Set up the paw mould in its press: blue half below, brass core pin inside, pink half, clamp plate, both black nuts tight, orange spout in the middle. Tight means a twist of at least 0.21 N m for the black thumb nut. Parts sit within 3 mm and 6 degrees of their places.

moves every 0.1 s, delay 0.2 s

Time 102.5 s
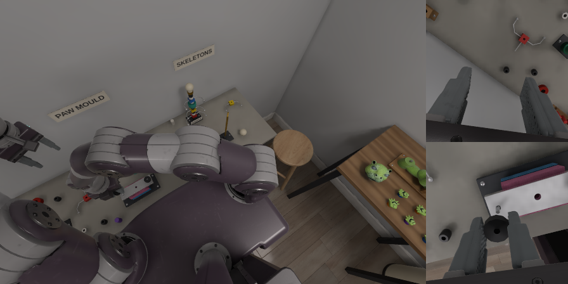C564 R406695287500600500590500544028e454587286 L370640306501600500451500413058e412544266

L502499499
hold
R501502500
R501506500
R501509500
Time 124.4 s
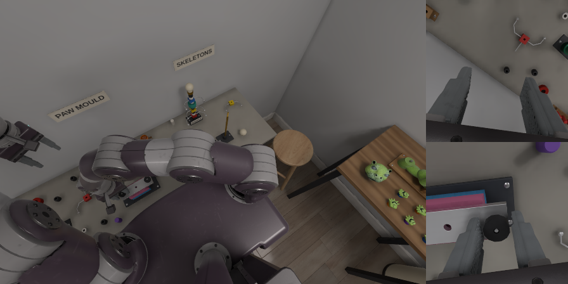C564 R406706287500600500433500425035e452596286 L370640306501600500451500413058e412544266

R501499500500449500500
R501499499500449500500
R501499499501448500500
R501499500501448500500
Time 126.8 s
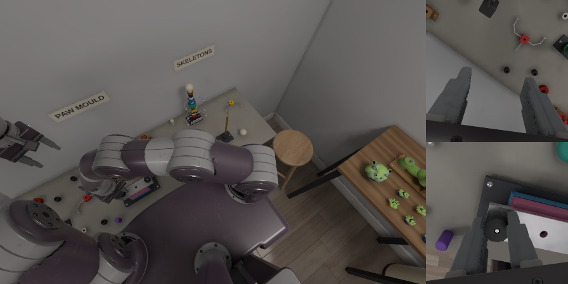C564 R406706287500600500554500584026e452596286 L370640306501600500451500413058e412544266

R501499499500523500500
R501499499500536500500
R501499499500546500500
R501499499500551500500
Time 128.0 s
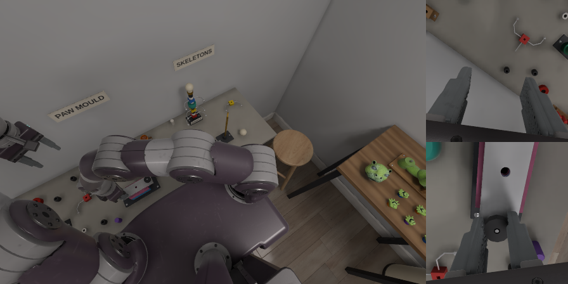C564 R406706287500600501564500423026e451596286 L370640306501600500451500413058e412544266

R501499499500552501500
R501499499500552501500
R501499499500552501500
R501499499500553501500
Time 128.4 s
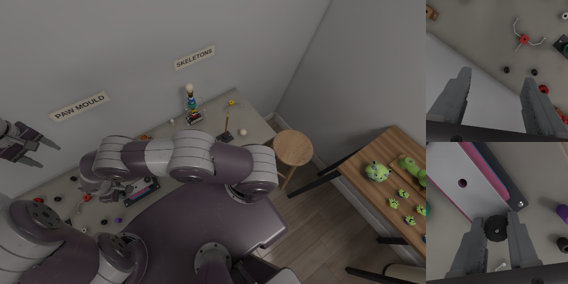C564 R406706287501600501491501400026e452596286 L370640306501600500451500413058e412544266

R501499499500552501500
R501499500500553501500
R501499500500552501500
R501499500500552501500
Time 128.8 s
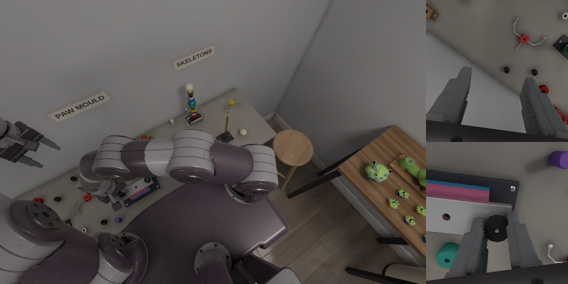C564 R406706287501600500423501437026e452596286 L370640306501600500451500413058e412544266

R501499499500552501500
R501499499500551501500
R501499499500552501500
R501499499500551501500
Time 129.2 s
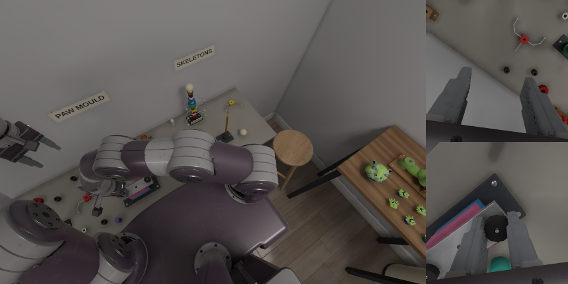C564 R406706287501600500401501510026e452596286 L370640306501600500451500413058e412544266

R501499500500551501500
R501499500500552500500
R501499500500550500500
R501499499500540500500
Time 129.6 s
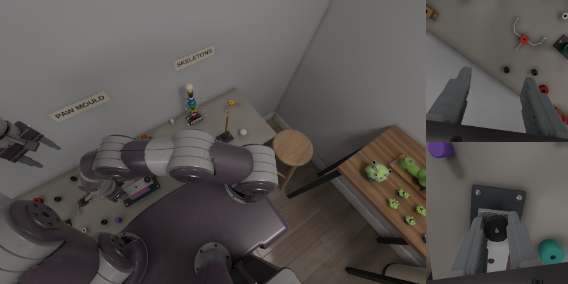C564 R406706287501600499437501578026e452596286 L370640306501600500451501413058e412544266

R501499499500529500500
R501499499500516500500
hold
hold
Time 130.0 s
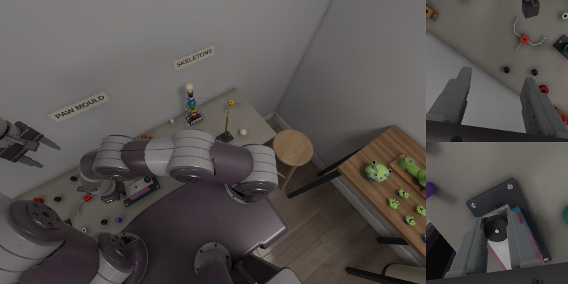C564 R406706287500600499477501597026e451596286 L370640306501600500451500413058e412544266

R501499499500500500510
R501499499500500500509
hold
R502499500
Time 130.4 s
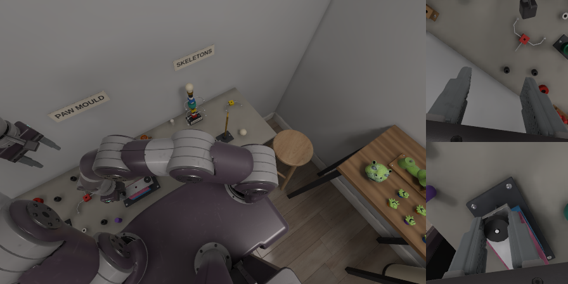C564 R406706287500600499478501598035e451596286 L370640306501600500451500413058e412544266

R502499501500498500500
R502499500500489500500
R501499500500478500500
R501499500500464501500
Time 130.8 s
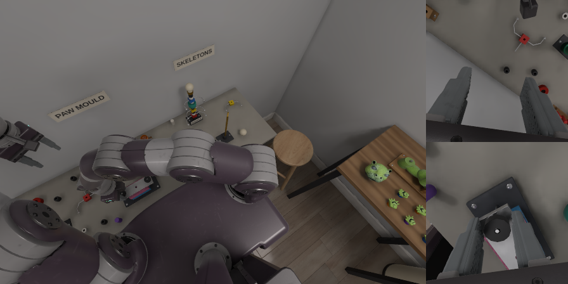C564 R406706287501600499471501596035e452596286 L370640306501600500451500413058e412544266

R501499500500453501500
R501499499501449500500
R502499499501448500500
R502499500500449500500
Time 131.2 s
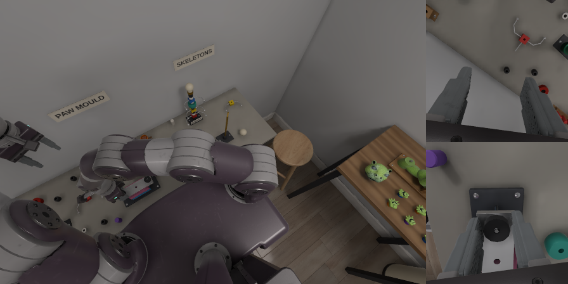C564 R406706287500600500419500559035e452596286 L370640306501600500451500413058e412544266

R501499500500449500500
R501500500500448500500
R501499500500449500500
R501499500500449500500
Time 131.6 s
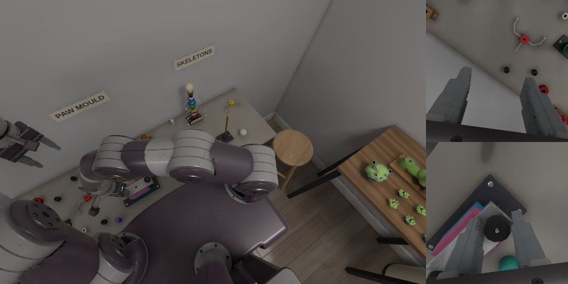C564 R406706287500600500401500485035e452596286 L370640306501600500451500413058e412544266

R502499500500448500500
R502499500500448500500
R501499500500449500500
R501499499501448500500
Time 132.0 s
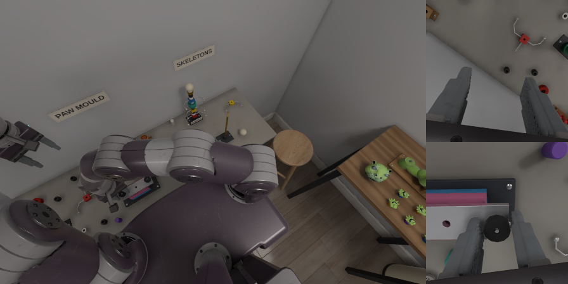C564 R406706287500600500441500420035e452596286 L370640306501600500451500413058e412544266

R501499499501448500500
R501499500500449500500
R502499500500449500500
R502499500500448500500
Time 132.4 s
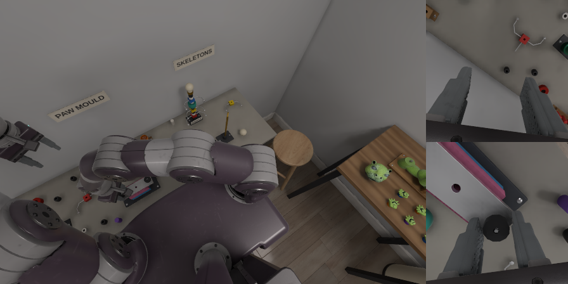C564 R406706287500600500515500401035e452596286 L370640306501600500451501413058e412544266

R501499500501448500500
R501499500501449500500
R501499499500448500500
R501499499500448500500
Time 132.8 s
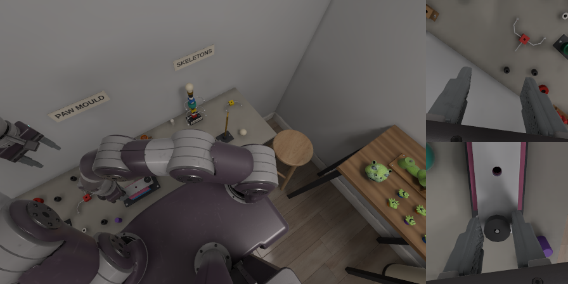C564 R406706287500600500581500441035e452596286 L370640306501600500451500413058e412544266

R501499500500450500500
R501499500500460500500
R502499500500472500500
R502499500500484500500
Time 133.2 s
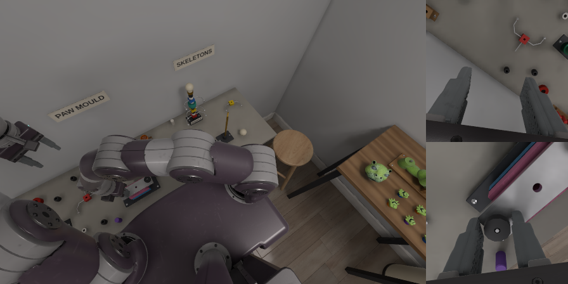C564 R406706287500600500600500508035e452596286 L370640306501600500451500413058e412544266

hold
hold
R501499499500501501465
hold
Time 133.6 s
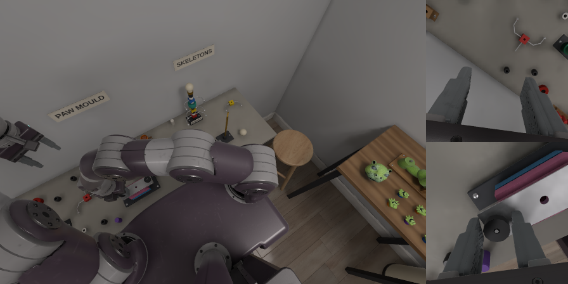C564 R406706287500600500597500522035e452596286 L370640306501600500451500413058e412544266

R501499500500500500500
hold
R501499500500502500500
R501499500500511500500
R501499500500523500500
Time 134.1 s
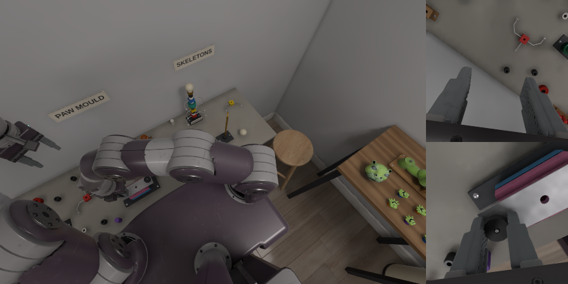C564 R406706287500600500598500522026e451596286 L370640306501600500451500413058e412544266

R501499500500537500500
R501499500500547500500
R501499500500551500500
R501499500500553500500
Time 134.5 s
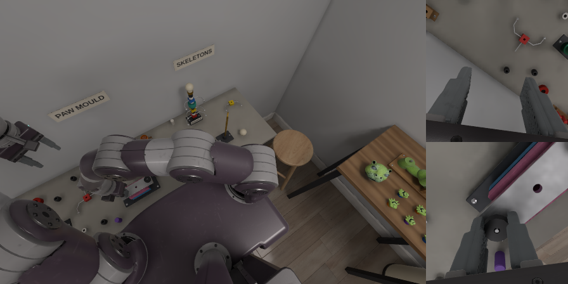C564 R406706287500600500598500478026e452596286 L370640306501600500451500413058e412544266

R501499500500554500500
R501499500500553500500
R501499500500553500500
R502499500500553500500
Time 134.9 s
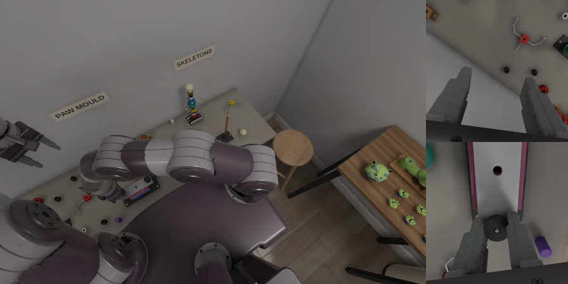C564 R406706287500600500552500415026e451596286 L370640306501600500451500413058e412544266

R502499500500552500500
R502499499500553500500
R502499499500554500500
R502499499500553501500
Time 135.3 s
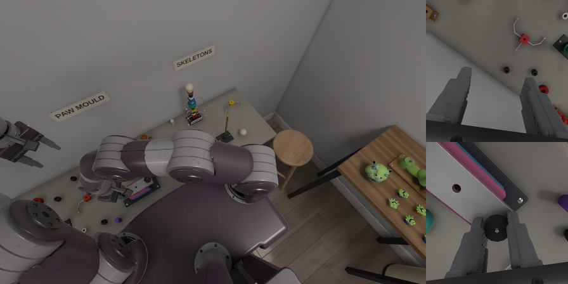C564 R406706287500600500475500403026e452596286 L370640306501600500451501413058e412544266

R501499499500553501500
R501499499500553500500
R501499499500553500500
R501499499500554501500
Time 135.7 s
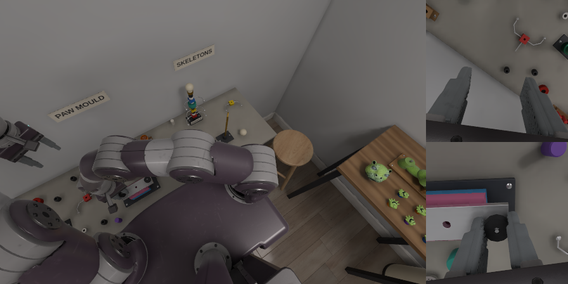C564 R406706287501600500413501451026e452596286 L370640306501600500451500413058e412544266

R501499499500554501500
R501499499500551501500
R501499499500542501500
R501499499500530501500
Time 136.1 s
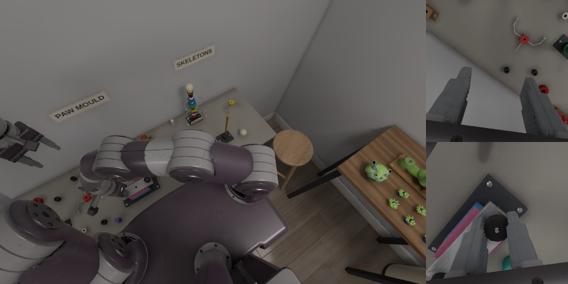C564 R406706287501600500404501529026e452596286 L370640306501600500451500413058e412544266

R501499499500517501500
hold
R501499499500502500500
hold
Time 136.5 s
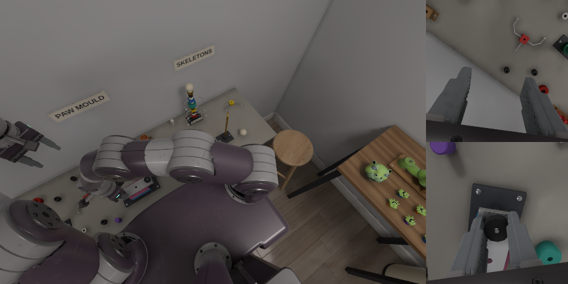C564 R406706287500600500421500561026e452596286 L370640306501600500451500413058e412544266

hold
R501499499500505500500
R501499499500510500500
R501499499500512501500
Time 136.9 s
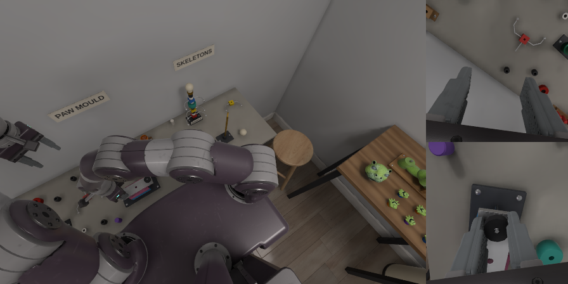C564 R406706287501600500423500563026e451596286 L370640306501600500451500413058e412544266

R501499499500511501500
hold
R501499499500503500500
hold
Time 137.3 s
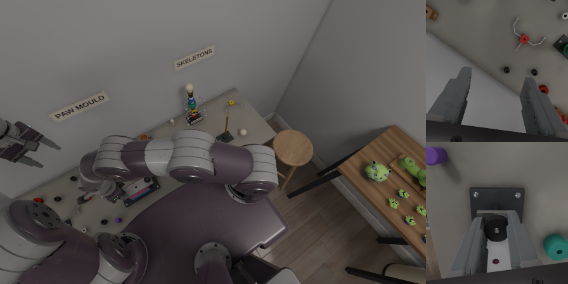C564 R406706287500600500431500573026e452596286 L370640306501600500451500413058e412544266

hold
R501499499500502500514
hold
hold
hold
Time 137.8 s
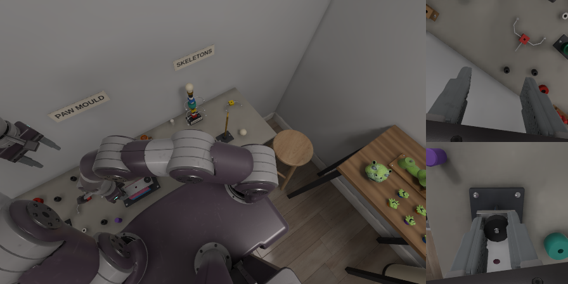C564 R406706287500600500432500574040e451596286 L370640306501600500451500413058e412544266

R501499500500495500500
R502499500500486500500
R502499500500475500500
R501499500500464500500
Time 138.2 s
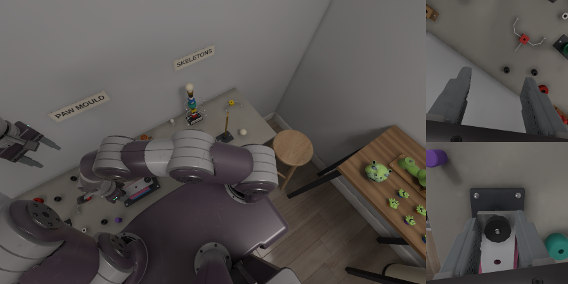C564 R406707287501600500428500570040e451596286 L370640306501600500451500413058e412544266

R501499500500458500500
R501499500500456500500
R501499500500456500500
R501499500500456500500
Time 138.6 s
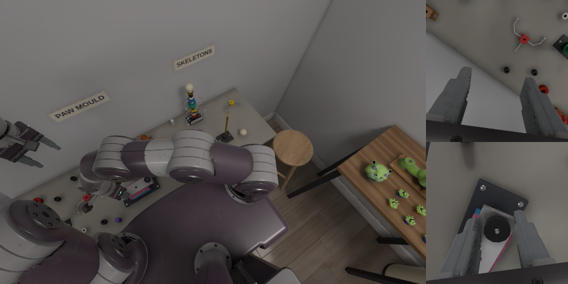C564 R406707287500600500402500521040e452596286 L370640306501600500451500413058e412544266

R502499500500456500500
R502499500500457500500
R501499500500461500500
R501499499500470500500
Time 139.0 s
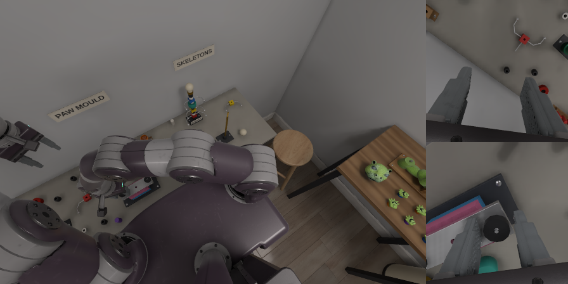C564 R406706287500600500410500456040e452596286 L370640306501600500451500413058e412544266

R501497499500481500500
R502493500
R504487501500497500500
R507483503500496500500
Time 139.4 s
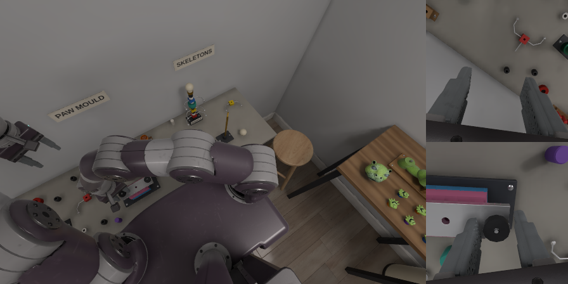C564 R406706287500600500434500425040e452595286 L370640306501600500451500413058e412544266

R513485507500492500500
R520492511500487500500
R523497514500484499500
R525499515500483499500
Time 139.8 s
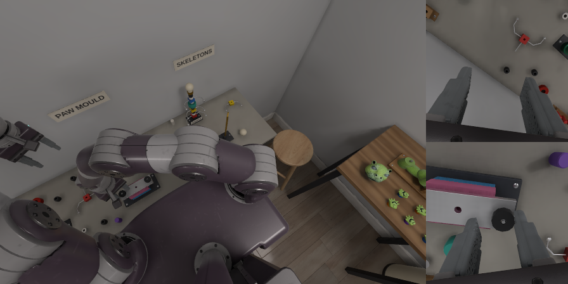C564 R410700289500600500441500419040e454587288 L370640306501600500451501413058e412544266

R526500515500483500500
R526500516500483500500
R525499515500483499500
R525499514501484499500
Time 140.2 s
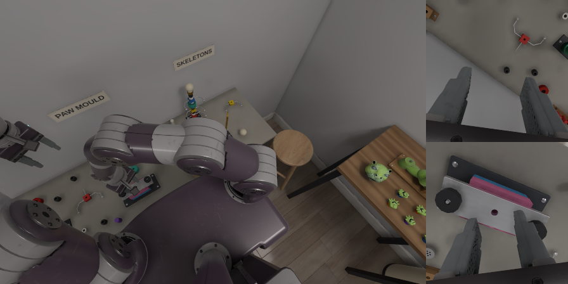C564 R420700296500600500464500407040e458583293 L370640306501600500451501413058e412544266

R521504512501486500500
R514511508500491500500
R508515504500495500500
R503513501
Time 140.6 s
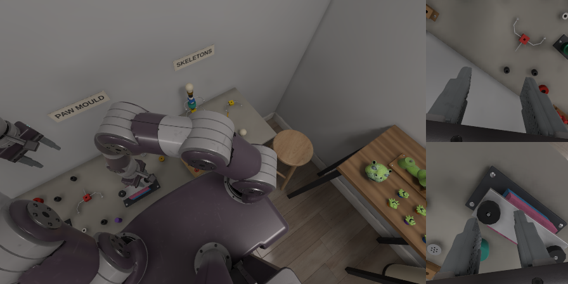C564 R429701302500600500486500401040e460582297 L370640306501600500451501413058e412544266

R501507500
hold
R502500500
hold
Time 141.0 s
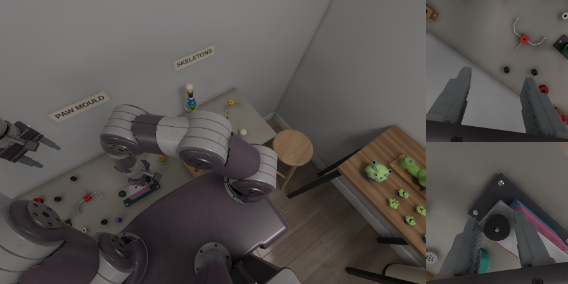C564 R430706302500600500489500401040e459585297 L370640306501600500451501413058e412544266

R501499500500500500460
hold
hold
R501499500
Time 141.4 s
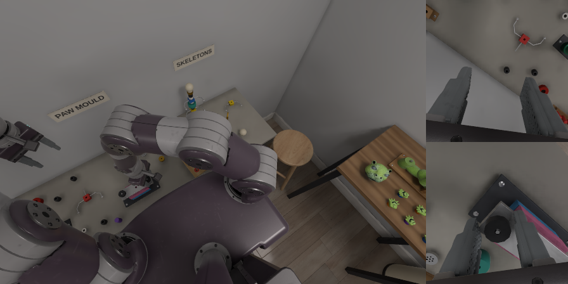C564 R430706302500600500489500401026e459585297 L370640306501600500451500413058e412544266

hold
hold
R501499500500510500500
R501499500500522500500
R501499500500534500500
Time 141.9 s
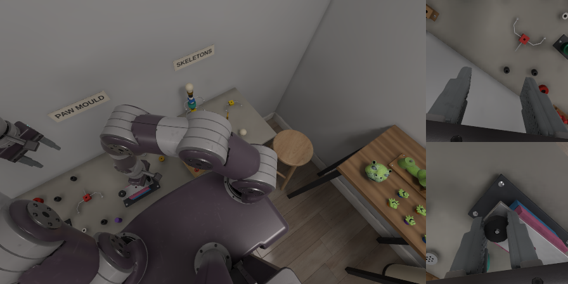C564 R430706302500600500483500401026e459585297 L370640306501600500451500413058e412544266

R501499500500543500500
R501499500500547500500
R501499500500548500500
R501499500500548500500
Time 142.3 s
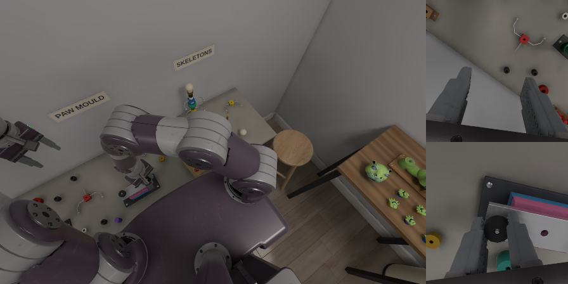C564 R430706302500600500430500428026e459585297 L370640306501600500451501413058e412544266

R501499500500549500500
R501499500500548500500
R501499500500548500500
R501499500500548500500
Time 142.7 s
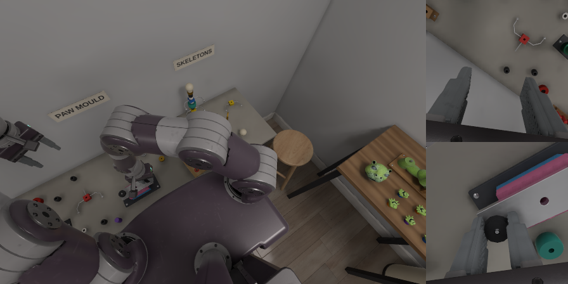C564 R430706302501600500400501493026e459585297 L370640306501600500451500413058e412544266

R501499500500547500500
R502499500500539500500
R502499500500528500500
R502499500500516500500
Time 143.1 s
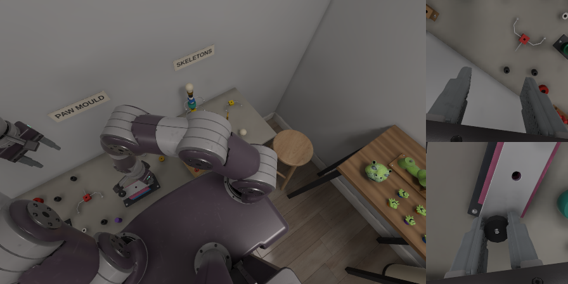C564 R430706302501600500417501555026e459585297 L370640306501600500451500413058e412544266

hold
hold
R502499500500501500510
R502499500500501500509
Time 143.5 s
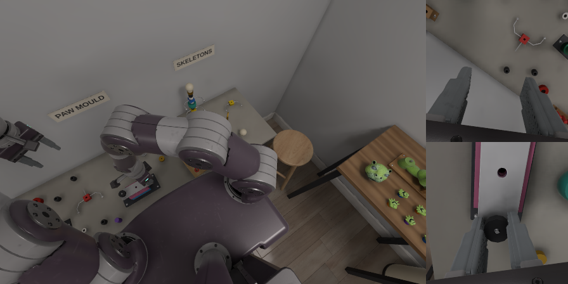C564 R430706302500600500424501565026e459585297 L370640306501600500451500413058e412544266

R501499500
hold
hold
R501495500 L504502502500501500500
R502489500 L507506505500502500496
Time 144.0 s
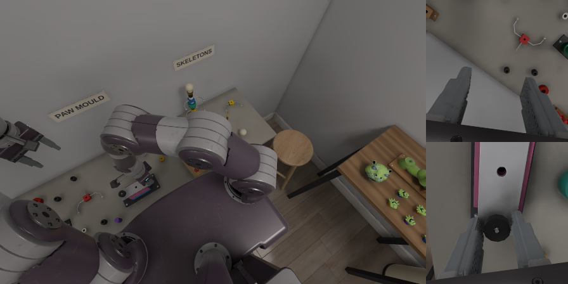C564 R430706302501600500425501566035e459585297 L370640306501600500451500413058e412544266

R505481503 L512512510500503500500
R510475506 L516518515500504500500
R519471513 L521524521500506501500
R527470520 L524528525500507501500
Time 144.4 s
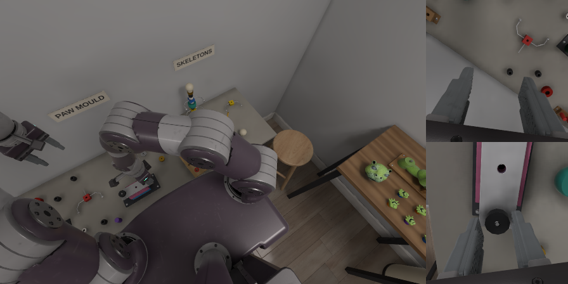C564 R431700303500600500425500566035e462578298 L373644309501600500448500415054e412546270

R531469523 L527531527501507500500
R532470524 L527532528501508500500
R533470524 L527533527501508500500
R533470525 L526533527501508500500
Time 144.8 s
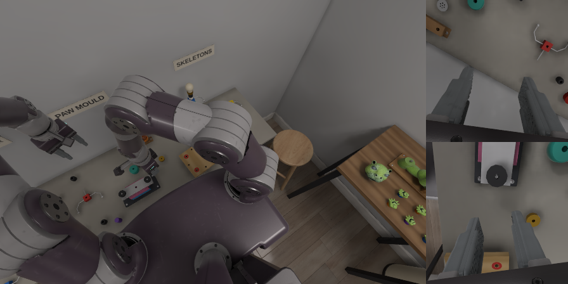C564 R442687312500600499425500566035e472565304 L383657320500600500439500421054e413554280

R534469525 L527533527501508500500
R534470525 L527533527501508500500
R533470524 L527533528501508500500
R531472523 L526533528501507500500
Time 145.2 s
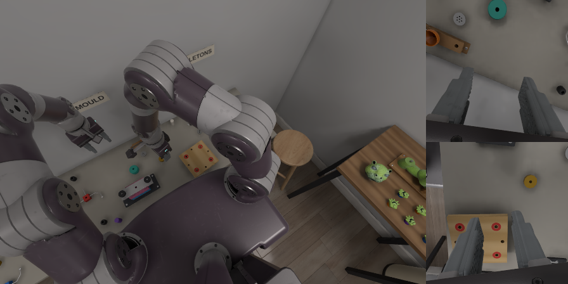C564 R456674323499600499425500566035e486553308 L394672332500600499430500429054e416565292

R527476520 L526533528501507500500
R522480516501500499500 L526533528501508500500
R515486511 L526533527501508500500
R509491506 L525532525501508500500
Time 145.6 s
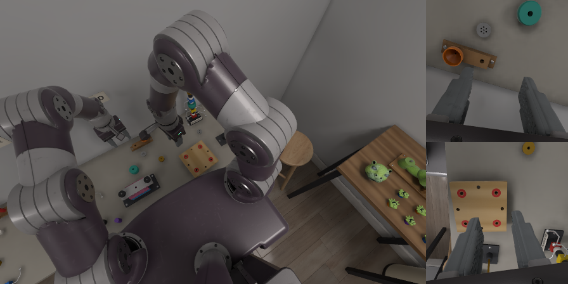C564 R468663332499600499425500566035e497546309 L405687344500600499422499437054e421580303

R504496502 L518530519501506500500
L511526512501503500500
R500499499 L506519506501502500500
L502511502
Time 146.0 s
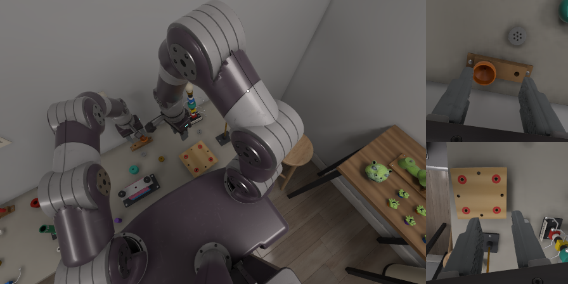C564 R471660335500600500425500566035e499544308 L414701354500600499416499445054e426595308

L500504500
L500501499
hold
hold
